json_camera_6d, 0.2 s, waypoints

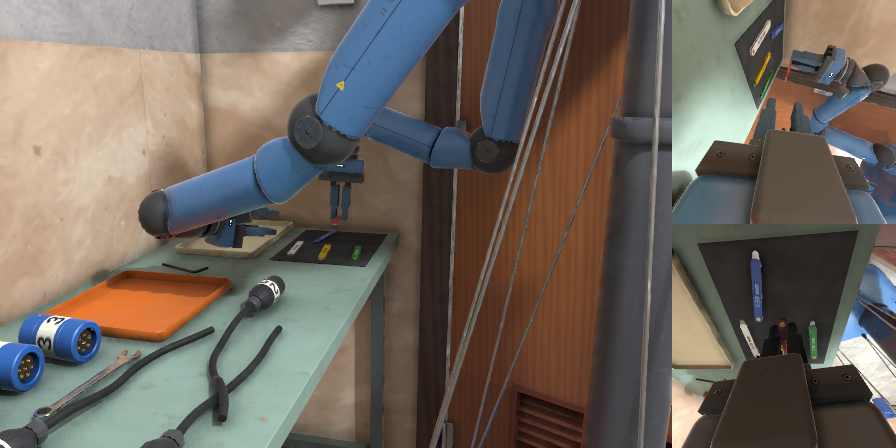R 8 -23 1286, -7 98 19, 99 9 -12, 13. L -126 -4 1096, 67 5 74, 15 -99 -7, 24. Base. Camera 357, -1 -97 -24
{"right": {"position": [0.008, -0.023, 1.286], "rotation": [0.132, -0.180, 0.975, 0.989, 0.089, -0.118], "gripper": 0.013}, "left": {"position": [-0.126, -0.004, 1.096], "rotation": [-0.727, -0.163, 0.667, 0.154, -0.985, -0.072], "gripper": 0.024}, "base": [0.000, 0.000, 0.000]}

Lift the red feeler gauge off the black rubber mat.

{"right": {"position": [-0.017, -0.020, 1.261], "rotation": [-0.037, -0.155, 0.987, 0.994, 0.100, 0.053], "gripper": 0.000}, "left": {"position": [-0.123, -0.005, 1.099], "rotation": [-0.727, -0.163, 0.667, 0.155, -0.985, -0.072], "gripper": 0.024}, "base": [0.000, 0.000, 0.000]}
